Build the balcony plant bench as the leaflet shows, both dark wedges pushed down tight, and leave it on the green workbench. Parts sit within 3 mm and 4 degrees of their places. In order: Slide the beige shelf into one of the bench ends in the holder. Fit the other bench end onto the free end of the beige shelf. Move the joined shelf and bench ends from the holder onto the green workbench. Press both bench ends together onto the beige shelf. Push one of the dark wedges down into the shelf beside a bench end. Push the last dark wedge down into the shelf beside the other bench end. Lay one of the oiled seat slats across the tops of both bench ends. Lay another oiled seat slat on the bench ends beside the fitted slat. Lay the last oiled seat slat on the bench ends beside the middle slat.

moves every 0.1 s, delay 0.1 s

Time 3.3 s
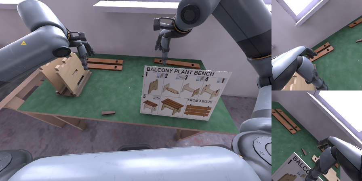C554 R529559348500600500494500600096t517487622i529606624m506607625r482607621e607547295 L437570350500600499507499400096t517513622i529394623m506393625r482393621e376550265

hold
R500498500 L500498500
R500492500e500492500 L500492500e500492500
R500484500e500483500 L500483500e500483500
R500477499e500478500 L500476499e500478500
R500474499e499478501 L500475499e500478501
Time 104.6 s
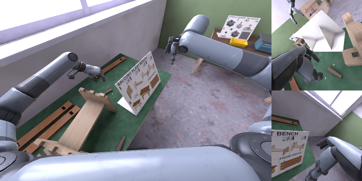C554 R553583382500600502493498600096t517487622i529606623m506607625r482607621e613548287 L431627364505599510402507484023t517481623i526427625m506456575r487460567e386574274

L501518496501519501500
L501518496501519501500
L502518496501518500500e512503513
L502518497502518500500e512502513
L501519497502518501500
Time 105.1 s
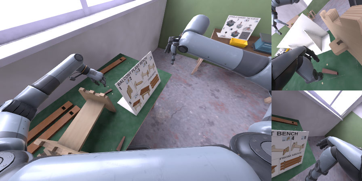C554 R553583382500600502493498600096t517487622i529606623m506607625r482607621e613548287 L432637362508599509402506519023t517481623i526427625m506456575r487460567e393576281

L501519496501519501500
L501518496501519501500
L501515497502516501500
L501512498501513501500
L500507498
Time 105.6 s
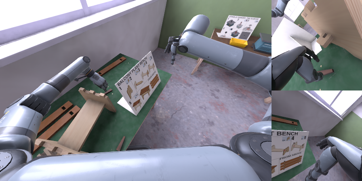C554 R553583382500600502493498600096t517487622i529606623m506607625r482607621e613548287 L432646360511599510414504550023t517481623i526427625m506456575r487460567e400578287

L501503499500502500500
L500500500
hold
hold
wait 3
L499499499
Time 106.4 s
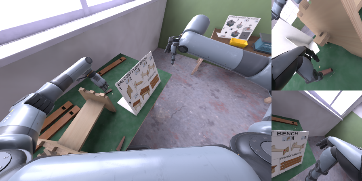C554 R553583382500600502493498600096t517487622i529606623m506607625r482607621e613548287 L433647360511599509416504554023t517481623i526427625m506456575r487460567e401579288

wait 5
L500500500
hold
L500501500t500498500i500502500
L500511502500500501500t500496500i500504500r500500499
L501522504t500499500i500502500r500500499
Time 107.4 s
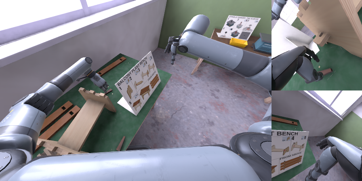C554 R553583382500600502493498600096t517487622i529606623m506607625r482607621e613548287 L432649360510599509416504553020t517479623i526429625m506456575r487460567e402579288

L502525505t500499500i500501500
L502521504501500501500t500494499i499506499m500500499r500500499
L502518502t500497500i500502500m500499500r500500501
L501516501t500496499i499505499m500500499r500500501
L501510501t500501501i500499501m500500501
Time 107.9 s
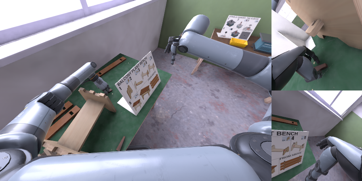C554 R553583382500600502493498600096t517487622i529606623m506607625r482607621e613548287 L433660362509599510416503553013t517474623i525433625m506456574r487460567e410582292

hold
Li500497501
Lt500499500i500501500
Lt500495500i500505500
hold
Lt500495500i500505500
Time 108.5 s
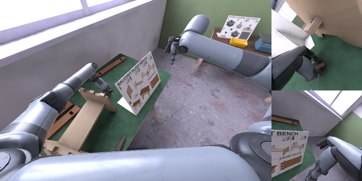C554 R553583382500600502493498600096t517487622i529606623m506607625r482607621e613548287 L433660362509599510416503554009t517471624i525437625m506456575r487460567e410582293

Lt500495500i500506500
Lt500495500i500506500
Lt500495500i499507499
Lt500497499i499506498m500500499
Lt501491497i499512496m500500497r500500498
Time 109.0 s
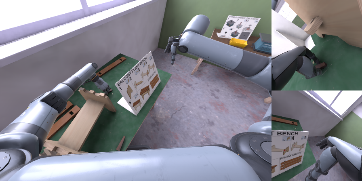C554 R553583382500600502493498600096t517487622i529606623m506607625r482607621e613548287 L433660362510599510416503553003t517467624i525440626m506456575r487460567e410582293

Lt502485495i499517493r500500497
Lt502484495m500500497r500500497
Lt503484495i499518493m500500497r500500497
Lm500500497r500500497
Lm500500497r500500497
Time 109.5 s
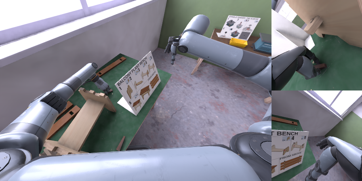C554 R553583382500600502493498600096t517487622i529606623m506607625r482607621e613548287 L433660362509599510416503553001t515466623i525441625m506456570r487460562e410582293

Lt505484495m500500497r500500497
hold
Lm500500497r500499497
hold
Lm500500497
Lm500499498r500499499
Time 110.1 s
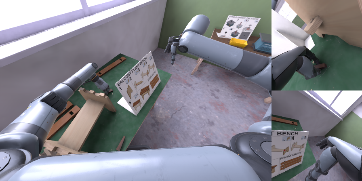C554 R553583382500600502493498600096t517487622i529606623m506607625r482607621e613548287 L433660362509599510416503553001t515466623i525441625m506456565r487459558e410582293

L499497500
L500483500
L501469500t505488496i499513495r500499499
L500463499t504493498i499509497e480487494
L500460499t504491497i499510496
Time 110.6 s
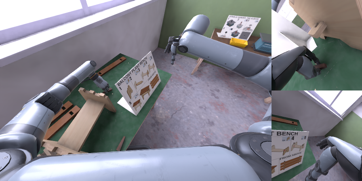C554 R553583382500600502493498600096t517487622i529606623m506607625r482607621e613548287 L434652362509599510415502553002t516467623i525441625m506455564r486457556e404579290

L500454500t504488497i499512496
L500451499t504486496i499513495
L500448499t504485496i499515495
L500447500t504484495i499517493
L500448500t504483495e491478501
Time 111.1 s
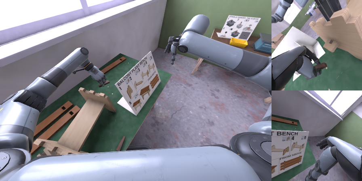C554 R553583382500600502493498600096t517487622i529606623m506607625r482607621e613548287 L434626362509599510415502553002t517467624i525441626m506455564r486457556e396571288

L500449499
L500450499
L501454500
L500461500
L500474500t504485495i499515494
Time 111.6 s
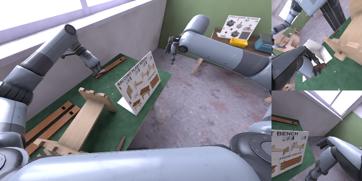C554 R553583382500600502493498600096t517487622i529606623m506607625r482607621e613548287 L434599362509599510415502553002t516467624i524442625m506455564r486457556e393561289

L500487500t504490497i499511496
L500497500t503492498i499508497
Lr500500501
hold
hold
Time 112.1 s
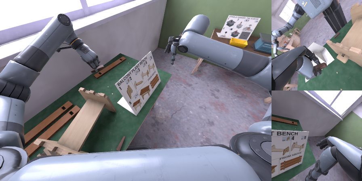C554 R553583382500600502493498600096t517487622i529606623m506607625r482607621e613548287 L434594362509599510415503553003t517467624i525441625m506455564r486457556e394560289

hold
hold
B500500504
B500500511
B500500521
R498500500 B500500530
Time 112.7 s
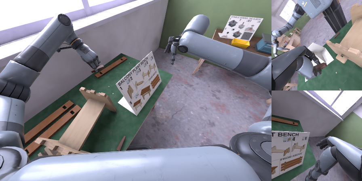C554 R553583382500600502493498600096t517487622i529606623m506607625r482607621e613548287 L434594362509599510415502553003t517467624i525441625m506455564r486457557e393560289

L498500499 B500500538
R498499500 B500500544
L498500499 B500500551
B500500557
R499500500 B500500563
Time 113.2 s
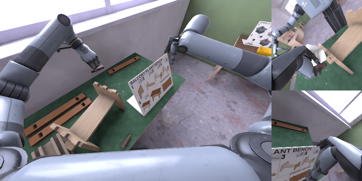C554 R553583382500600502493498600096t517487622i529606623m506607625r482607621e613549287 L433594362509599510415503553003t517467624i525441625m506455564r486457557e393560289

B500500568
B500500572
B500500576
B500500580
R499499499 L499499499 B500500582
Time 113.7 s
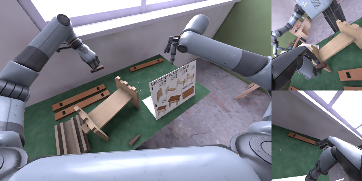C554 R552583382500600502493498600096t517487622i529606623m506607625r482607621e613549287 L433595362509599510415503553003t517467624i525441625m506455564r486457557e393560289

B500500585
B500500585
B500500584
B500500583
B500500581
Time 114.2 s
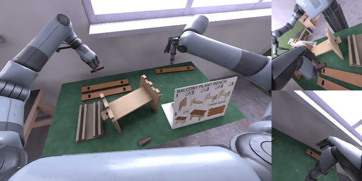C554 R552583382500600502493498600096t517487622i529606623m506607625r482607621e613549288 L433594361509599510415503553003t517467624i525441625m506455564r486457557e393560289

B500500578
B500500574
B500500570
L501500500 B500500564
R501500499 B500500558
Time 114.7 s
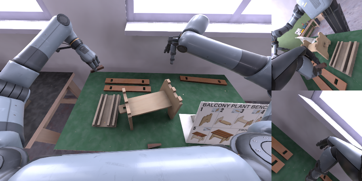C554 R552583382500600502493498600096t517487622i529606623m506607625r482607621e613549288 L433594362509599510415503553003t517467624i525441625m506455564r486457557e393560289

B500500551
B500500544
R502500500 B500500538
L501499500 B500500530
B500500522
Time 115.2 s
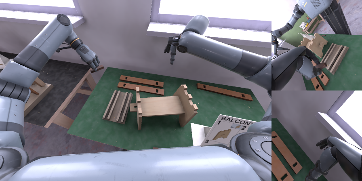C554 R553583382500600502493498600096t517487622i529606623m506607625r482607621e613549288 L433594362509599510415503553003t517467624i525441625m506455564r486457557e394560289

R501500499 L502500500 B500500513
R502500499 L502500500
B492500500
B478500499
B463500500
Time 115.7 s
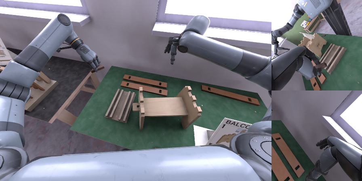C555 R553584381500600501493499600096t517487622i529606623m506607625r482607621e613548285 L434595361509599509415503553003t517467624i525441625m506455564r486457557e394560287

B452500500
B445500500
B442500500
B444500500
B452500500
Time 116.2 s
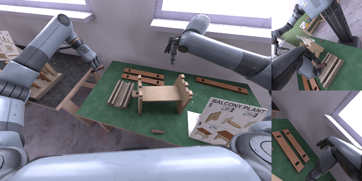C554 R553582382500600502493498600096t517487622i529606623m506607625r482607621e613549289 L434594362509599510415502553003t517467624i525441625m506455564r486457557e393560291

B462500500
B477500500
B491500498
B499500487
B501500469
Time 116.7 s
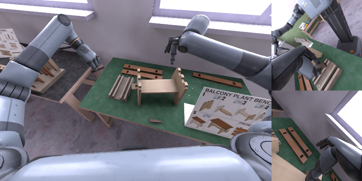C554 R553583382500600502493498600096t517487622i529606623m506607625r482607621e614549288 L434594362509599510415502553003t517467624i525441625m506455564r486457557e394560290

R502502502 L502501503 B501500451
R505499498 L505498499 B501500440
B500500437
R502499498 B500500442
B500500452
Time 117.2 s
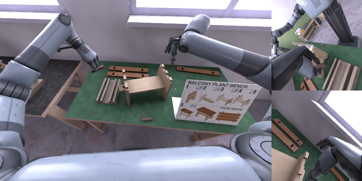C554 R553583382500600502493498600096t517487622i529606623m506607625r482607621e613548287 L434594362509599510415502553003t517467624i525441625m506455564r486457557e393560290

L497501501 B500500469
R497500501 B500500487
R497499500 L497500499
hold
hold
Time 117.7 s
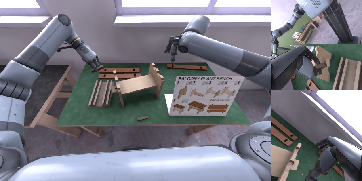C554 R553583382500600502493498600096t517487622i529606623m506607625r482607621e613548287 L434595362509599510415503553003t517467624i525441625m506455564r486457557e394560289

hold
hold
hold
hold
hold
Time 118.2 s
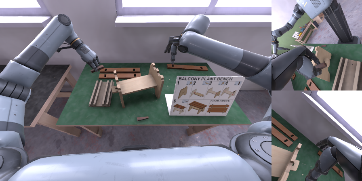C554 R553583382500600502493498600096t517487622i529606623m506607625r482607621e613548287 L434594362509599510415503553003t517467624i525441625m506455564r486457557e394560289

hold
hold
hold
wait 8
Lt501490497m500500501
hold
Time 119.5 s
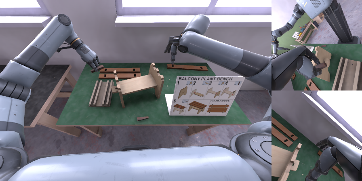C554 R553583382500600502493498600096t517487622i529606623m506607625r482607621e613548287 L434594362509599510415503553003t517467624i525441625m506455564r486457557e394560289

hold
hold
hold
hold
Lt503492498
Rm500492500r500498500
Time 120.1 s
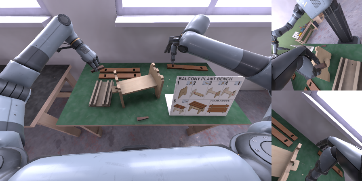C554 R553583382500600502493498600096t517487622i529606623m506607625r482607621e613548287 L434594362509599510415503553002t516467623i525441625m506455564r486457557e394560289

Rm500465493r502478500
Ri500499500m500445472r504449486
Rm500452457r505440456
Rm500475464r502462449
Rr500488464
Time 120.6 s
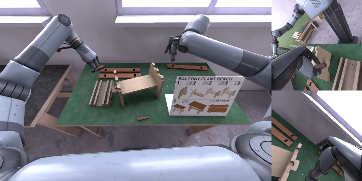C554 R553583382500600502493498600071t517487622i529602625m506547589r487544591e613548287 L434594362509599510415503553003t516467624i525441625m506455564r486457557e394560289

Rm500498493
Rm500500495r500500496
Rm500500496
hold
hold
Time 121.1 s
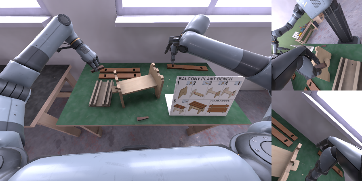C554 R553583382500600502493498600069t517487622i529601625m506544575r487541567e613548287 L434594362509599510415503553003t516467624i525441625m506455564r486457557e394560289

L512497501505498497500
R499499500499501500500t500509502i500499500 L525494502510496494500
R491495500497505502500t500514502i500494500 L532493502512495493500
R483491501494509505500t500516501i499491499 L534493503514495492500t503490497i499510497
R478489502491512506500t500512500 L535493504514495491500t503488496i499512496m500500499
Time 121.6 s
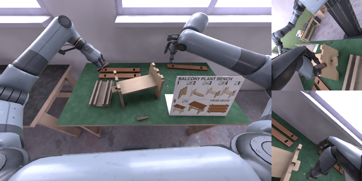C554 R549581382496600497500503600051t517501624i528593626m506544575r487540567e610549291 L447592364517595527412502548003t516467623i525441625m506455564r486457557e391563285

R477488503490513506500t499511500i499492499 L536493504514495490500t504486496i499513496
R476488503490514506500t500512500i499489500 L536494504515495490500t504485495i499515494e496511491
R477488502491514506500t500513500i499487500 L536494503515495491500t504484495i499517494
R477488501491514506500t500510500i499488500 L537494503515494491500i498518493
R477488501491513506500t500499500i500498500 L537494503515494491500
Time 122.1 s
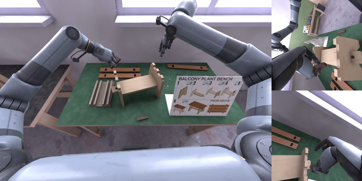C554 R536575382482597482524523594025t517519624i526577625m506544575r487540567e599548303 L467588367527580553408504540002t517466623i525441626m506455564r486457557e390570281

R476488502490513506500t501508498i499489498m500500498r500500498 L537494504514495491500
R476488502490514507500t500499500i500496500m500501500r500500499 L536494504514495491500
R477489502491514507500t500502500m500500501 L536494504515495491500
R477489501491513506500t500508499i499493499m500500499r500500499 L537495504515495491500
R477488501491513506500t500501500i500500501m500499500r500500501 L538495503515494491500
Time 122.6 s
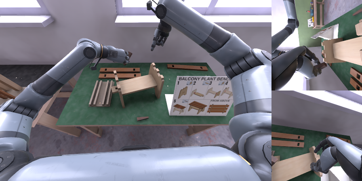C554 R522569383464589471543543580017t517523623i526569624m506544575r487541566e586546311 L487584371532558575406510533002t517466623i525441626m506455564r486457557e394579280

R478489501491513506500 L536495503514494491500
R480490501492512506500i500504501m500500501 L531496503513496493500
R484492501493509505500 L525497502510497494500
R491495500496505503500 L514498501506498496500
L505500500
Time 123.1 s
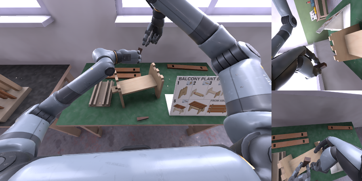C554 R513564383450580467551558564019t517521623i526571625m506544575r487540567e577544315 L501581372532539586405515528002t517466623i525441626m506455564r486457557e402589281

Lt503488496i499513495r500500499
R500500500 Lt503492498i499509497
hold
Lr500500501
R499502500t500501500i500499500e503498498
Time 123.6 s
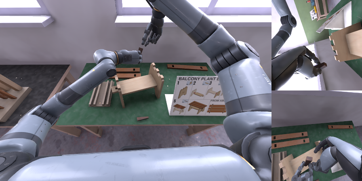C554 R513564383450580468551558564019t517521623i526571625m506544575r487541567e577544315 L501581373532538587405515528003t517467624i525441626m506455564r486457556e403589281

R495510497501498502500
R490518495502497505500t500503500i500497500
R489520494501497504500t500503500i500496499
R491515495501499502500t500509498i499490497m500500498r500500498
R494508497t500501500i500498500m500501500r500499500
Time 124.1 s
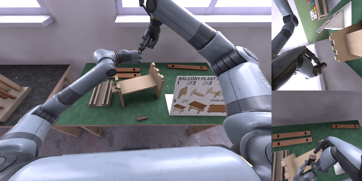C554 R508571381448579467546558567012t517526623i525565624m506544574r487541566e579548314 L501581373532538587405515528003t517467624i525441626m506455564r486457557e402589281

Rt500504499i499496499m500500499r500500499
R500500499t500497501i501504501m500500501r500500501
Rt500500501i500500501
Rt500502501i500499501
Rt500505500i500496500
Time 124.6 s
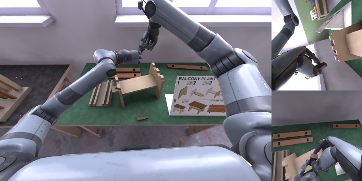C554 R508572380447579468546558567010t517528624i525564625m506544575r487540567e580549314 L501581373532538587405515528003t517467624i525441626m506455564r486457557e402589281

Rt500505500i500495500
Rt500505500i500495500
Rt500504500i500495500
Rt500503499i500496499
Rt501512496i499488495m500500498r500500498
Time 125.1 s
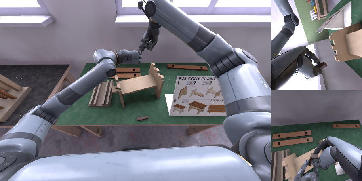C554 R508572381447579468546558567003t517532624i525559625m506544575r487540567e580549314 L501581373532538587405515528003t517467624i525441626m506455564r486457557e402589281

Rt502520492i498481491m500500497r500500497
Rt503523491i498479490m500500497r500500497
Rt504523491i498479490m500500497r500500497
Rm500500497r500500497
Rt505522492m500500497r500500497
